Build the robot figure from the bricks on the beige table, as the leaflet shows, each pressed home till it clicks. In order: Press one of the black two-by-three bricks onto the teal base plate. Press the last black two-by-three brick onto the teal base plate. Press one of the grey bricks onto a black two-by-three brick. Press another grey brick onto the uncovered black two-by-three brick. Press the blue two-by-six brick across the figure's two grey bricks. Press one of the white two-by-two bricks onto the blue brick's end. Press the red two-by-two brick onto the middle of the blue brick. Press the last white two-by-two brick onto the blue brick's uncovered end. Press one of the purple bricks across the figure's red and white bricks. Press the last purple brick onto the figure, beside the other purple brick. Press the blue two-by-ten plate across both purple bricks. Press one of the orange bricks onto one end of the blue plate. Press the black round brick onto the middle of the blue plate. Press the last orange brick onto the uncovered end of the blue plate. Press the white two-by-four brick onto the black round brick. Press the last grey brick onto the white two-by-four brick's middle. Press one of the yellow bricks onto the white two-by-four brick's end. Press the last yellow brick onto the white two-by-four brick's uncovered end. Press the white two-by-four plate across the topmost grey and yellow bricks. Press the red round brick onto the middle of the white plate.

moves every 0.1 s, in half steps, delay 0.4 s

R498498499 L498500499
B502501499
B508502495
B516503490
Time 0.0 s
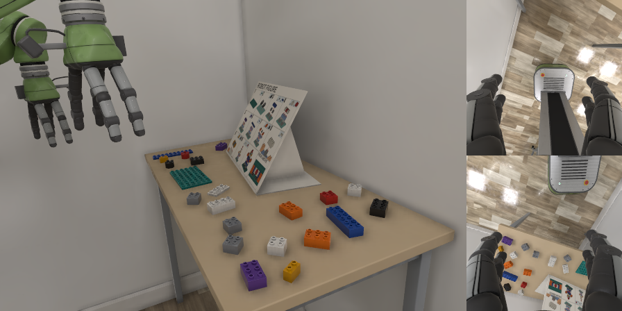C517 R449522372500600500429500570126t518426647i518574647m482574647r482426647e386485337 L380540443500600500571500430126t518574647i518426647m482426647r482574647e315496406

B524505486
L505502506 B531507482
B537509478
R503502505 B543510474
B548511471
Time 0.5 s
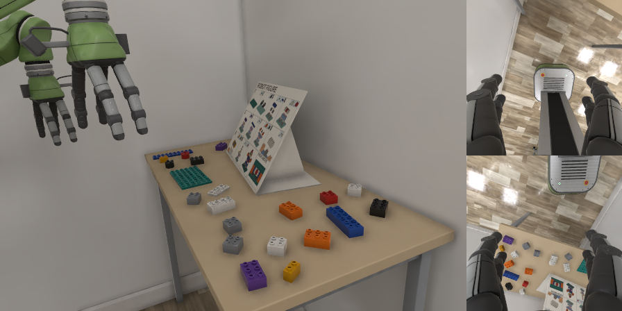C517 R451521373500600500430500572126t518426647i518574647m482574647r482426647e387485339 L383540445500600500570500428126t518574647i518426647m482426647r482574647e318496409

B552511469
B555511467
B557512466
B559512466
B559512466
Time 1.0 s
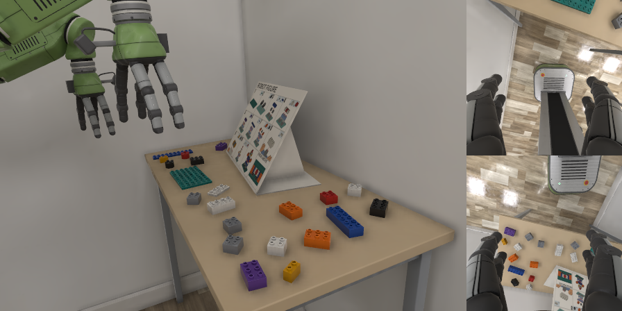C517 R466522382500600500437500578126t518426647i518574647m482574647r482426647e398485353 L405540460500600500563500422126t518574647i518426647m482426647r482574647e334496429

B557512466
B554512467
B550511470
B545510473
B541509476
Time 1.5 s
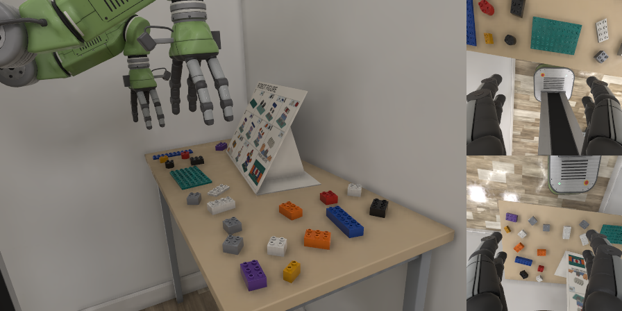C517 R487522392500600500448500585126t518426647i518574647m482574647r482426647e415485371 L437540477500600500552500415126t518574647i518426647m482426647r482574647e362496455

B535508479
B528506483
B520505488
B513503492
hold
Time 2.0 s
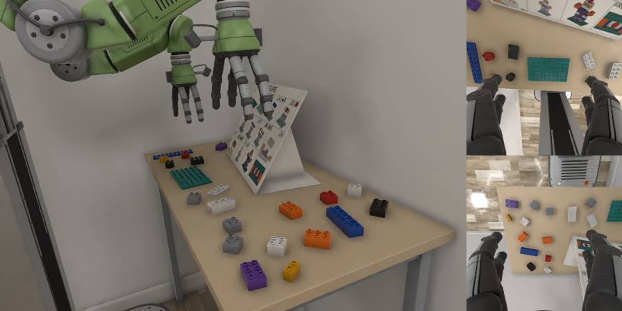C517 R504522397500600500458500591126t518426647i518574647m482574647r482426647e431485385 L464540487500600500543500410126t518574647i518426647m482426647r482574647e388496474

hold
hold
hold
hold
hold
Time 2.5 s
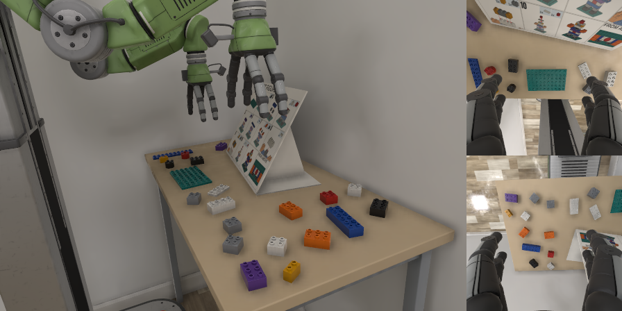C517 R510522399500600500461500592126t518426647i518574647m482574647r482426647e437485389 L472540490500600500540500408126t518574647i518426647m482426647r482574647e398496480

R501504502 L499504502
R498512499e500514500 L498512499e500514500
R496524499e500528500 L496526499e500528500
R494538498e498538499 L496538499e500538500
R496550499e498546499 L498548499e500544500
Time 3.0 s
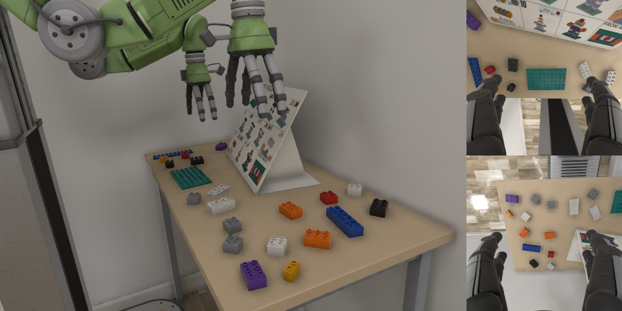C517 R510522398500600500461500592126t518426647i518574647m482574647r482426647e438485389 L472540490500600500540500408126t518574647i518426647m482426647r482574647e398496480

R498552499e500550500 L500552500e500546500
R500548500e500548500 L500548500e498546499
R500540500e500544500 L498542499e500544500
R498540499e500542500 L498540499e500544500
R498542499e500544500 L498542499e500544500
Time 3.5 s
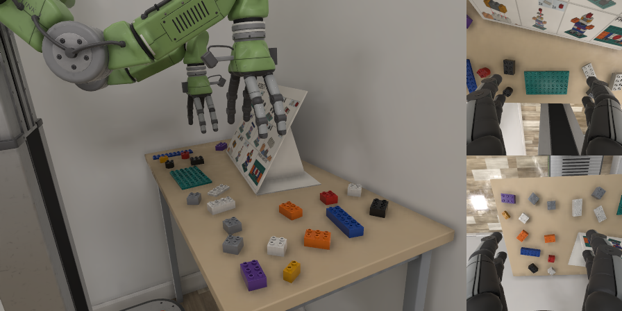C517 R510532398500600500461500592126t518426647i518574647m482574647r482426647e437494389 L472550490500600500540500408126t518574647i518426647m482426647r482574647e398504480

R498542499e500544500 L498542499e500544500
R498540499e500542500 L498540499e500544500
R498540501e500542500 L498540499e500542500
R498532501e500536500 L498534499e500538500
R498520499e502524501 L498520499e502528501
